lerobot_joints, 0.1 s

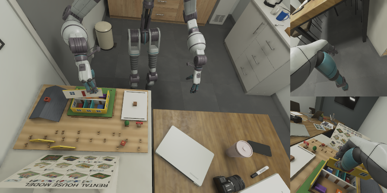R joints -21 40 22 133 37 -53 25, 458 -413 952, 27 15 -95, 96 -11 25, 0, tips 21 48 153, 34 67 155, 10 69 154. L joints -25 28 6 109 29 -46 6, 304 390 621, -14 -9 -99, -99 -3 15, 119, tips 22 14 152, 30 -130 154, 6 -130 154. Torso joints 555. Base. Camera 964 -267 1661, -49 17 -85, 20 98 8
{"right_j1.pos": -21.3, "right_j2.pos": 40.3, "right_j3.pos": 22.2, "right_j4.pos": 133.0, "right_j5.pos": 36.8, "right_j6.pos": -52.7, "right_j7.pos": 24.7, "right_grip.pos": 0, "right_thumb_x.pos": 21.4, "right_thumb_y.pos": 47.7, "right_thumb_z.pos": 153.0, "right_index_x.pos": 33.6, "right_index_y.pos": 67.4, "right_index_z.pos": 154.7, "right_middle_x.pos": 9.8, "right_middle_y.pos": 68.5, "right_middle_z.pos": 154.4, "left_j1.pos": -25.1, "left_j2.pos": 27.9, "left_j3.pos": 6.1, "left_j4.pos": 108.9, "left_j5.pos": 29.3, "left_j6.pos": -45.5, "left_j7.pos": 6.5, "left_grip.pos": 100, "left_thumb_x.pos": 21.5, "left_thumb_y.pos": 13.6, "left_thumb_z.pos": 151.9, "left_index_x.pos": 29.9, "left_index_y.pos": -129.6, "left_index_z.pos": 153.6, "left_middle_x.pos": 5.8, "left_middle_y.pos": -130.1, "left_middle_z.pos": 154.5, "t1.pos": 555.3, "forward.pos": 0.0, "left.pos": 0.0, "turn_left.pos": 0.0}

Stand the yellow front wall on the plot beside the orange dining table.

{"right_j1.pos": -28.5, "right_j2.pos": 32.0, "right_j3.pos": 24.7, "right_j4.pos": 141.9, "right_j5.pos": 28.3, "right_j6.pos": -54.4, "right_j7.pos": 27.2, "right_grip.pos": 0, "right_thumb_x.pos": 24.5, "right_thumb_y.pos": 75.2, "right_thumb_z.pos": 142.0, "right_index_x.pos": 30.7, "right_index_y.pos": 53.6, "right_index_z.pos": 149.7, "right_middle_x.pos": 8.1, "right_middle_y.pos": 56.4, "right_middle_z.pos": 148.3, "left_j1.pos": -25.0, "left_j2.pos": 27.9, "left_j3.pos": 6.1, "left_j4.pos": 108.9, "left_j5.pos": 29.1, "left_j6.pos": -45.7, "left_j7.pos": 6.5, "left_grip.pos": 100, "left_thumb_x.pos": 21.5, "left_thumb_y.pos": 13.6, "left_thumb_z.pos": 151.9, "left_index_x.pos": 29.9, "left_index_y.pos": -129.6, "left_index_z.pos": 153.6, "left_middle_x.pos": 5.8, "left_middle_y.pos": -130.1, "left_middle_z.pos": 154.5, "t1.pos": 555.3, "forward.pos": -0.1, "left.pos": 0.0, "turn_left.pos": 0.0}
